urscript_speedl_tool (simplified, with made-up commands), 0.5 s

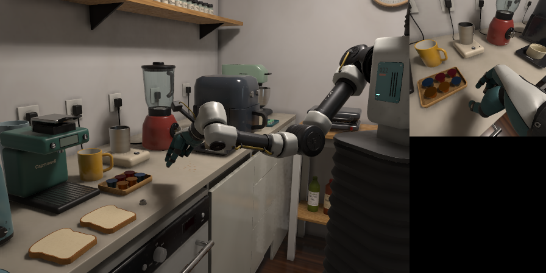R -114 322 1024, -53 85 -8, -20 -3 98, 19, tips 15 23 124, 15 71 125, 7 43 74, -10 40 66, -21 39 59. Camera 410, 0 23 97, 100 0 0

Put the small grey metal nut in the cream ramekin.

speedl(in_tool([0.065, -0.176, 0.085, 0.31, 0.18, -0.35]), a=5)
rq_move(205)
set_thumb([0.000, 0.000, 0.000])
set_index([0.000, 0.000, 0.000])
set_middle([0.000, 0.000, 0.000])
set_ring([0.000, 0.000, 0.000])
set_little([0.000, 0.000, 0.000])
